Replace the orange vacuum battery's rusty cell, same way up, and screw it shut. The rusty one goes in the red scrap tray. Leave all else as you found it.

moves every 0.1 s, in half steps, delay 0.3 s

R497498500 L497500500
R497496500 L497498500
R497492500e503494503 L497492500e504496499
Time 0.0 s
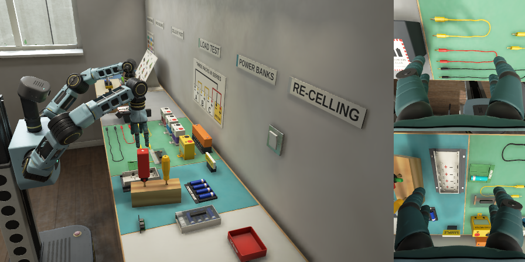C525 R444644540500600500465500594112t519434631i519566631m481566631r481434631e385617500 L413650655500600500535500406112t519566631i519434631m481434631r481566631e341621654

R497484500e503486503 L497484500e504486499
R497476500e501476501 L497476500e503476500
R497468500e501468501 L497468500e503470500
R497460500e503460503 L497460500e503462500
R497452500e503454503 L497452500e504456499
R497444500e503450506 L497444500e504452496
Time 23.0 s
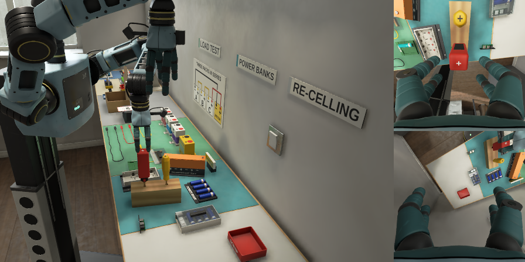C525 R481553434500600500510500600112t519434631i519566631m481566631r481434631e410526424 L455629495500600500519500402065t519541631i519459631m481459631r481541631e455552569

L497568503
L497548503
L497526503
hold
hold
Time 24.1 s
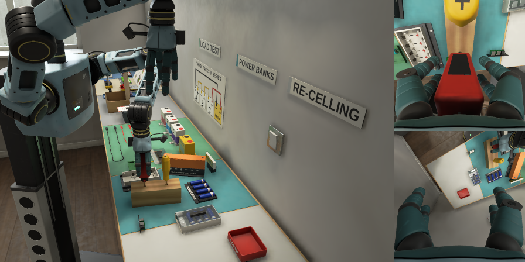C525 R481553434500600500510500600112t519434631i519566631m481566631r481434631e410526424 L454652495500600500519500402064t519540631i519460631m481460631r481540631e458563564

Lt500495500i500505500m500505500r500495500
Lt500495500i500505500m500505500r500495500
Lt500495500i500505500m500505500r500495500
Lt500495500i500505500m500505500r500495500
Lt500501500i500505500m500505500r500495500
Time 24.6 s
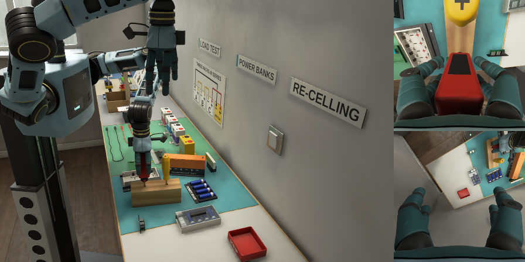C525 R481553434500600500510500600112t519434631i519566631m481566631r481434631e410526424 L454652495500600500519500402048t519531631i519467631m481467631r481533631e458563564

Lt500501500i500505500m500505500r500496500
Lt500494499i500509498m500508498r500492499
Lt500480494i500528490m500528490r500472490
Lt500468487i500543477m500543477r500456477
Lt500466484i500548471m500547471r500452471
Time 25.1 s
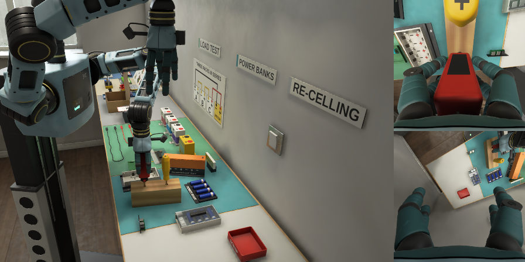C525 R481553434500600500510500600112t519434631i519566631m481566631r481434631e410526424 L454652495500600500519500402040t519529631i519472631m481473631r481528631e458563564

Lt500470486i500545473m500544474r500456474
Lt499476491i500539481m500537482r500464483
Lt499478491i500537482m500535483r500466484
hold
Lr500466484
R496502507500498500500t500506500i500494500m500494500r500506500 L497496503
R498522527504490499500t500512500i500488500m500488500r500512500e506512483 L497484503
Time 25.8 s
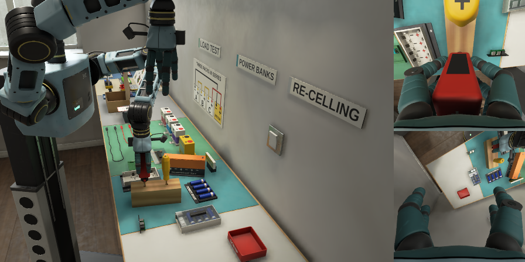C525 R481553434500600500510500600112t519434631i519566631m481566631r481434631e410526424 L454652495500600500519500402035t519525630i519474631m481475631r481525631e458563564

R502546551510480499500t500512500e510528468 L499468501
R505572576516470496500t500511500i500489500m500489500r500511500e516538459 L499446501
R506588595520462495500t500511500i500489500m500489500r500511500 L499428501t500476491i500539481m500537481r500464482
R506596606523456492500t500510500i500489500m500489500r500511500 L499418501t500473488i500543476m500541477r500460478
R504600610524454490500t500508501i500487501m500487501r500513501 L497414503t500470486i500546472m500545473r500456474
R504602610523454489500t500503500i500498500m500498500r500502500 L497414503t499468485i500548470m500546471r500455472
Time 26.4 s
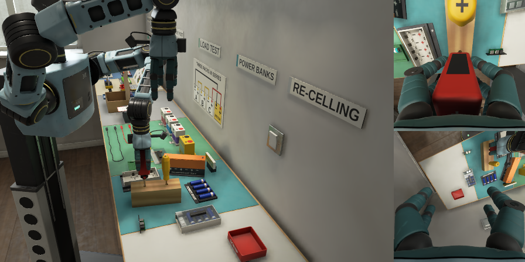C525 R482560441500600505500495600091t519447631i519554631m481554631r481446631e411529420 L454648495500600500519500402035t519525630i519474631m481475631r481525631e457561565

R505602609524456488500t500508499i500489499m500489499r500511499 L500416508500504500500
R505602609523456486500t500520496i500471494m500471494r500529494 L511428543500518500500e489470549
R507604610524456485500t500505499i500491499m500491499r500509499 L523442584500534500500e489478586
R508604612524456482500t500492500i500509500m500509500r500491500 L534456621500548500500
R507604613523458481500 L540464639500556500500
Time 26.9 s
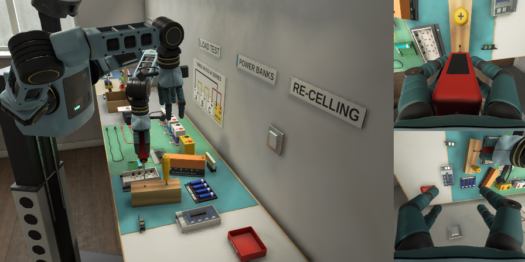C525 R484582465503598521465481592067t519459632i519542632m481542632r481458632e416537415 L454629496500600500518500402035t519525630i519474631m481475631r481524630e455553569

R505602612522458479500 L542470646503560500500
R505604609523458478500e553550529 L540472645503560500500
R506604606522460476500i500502500m500502500r500498500e555556533 L538474639503558500500e449522617
R506604606523462475500e556562540 L536476629503556500500e446522602
R506604606522462473500 L531482609503546500500e454522579
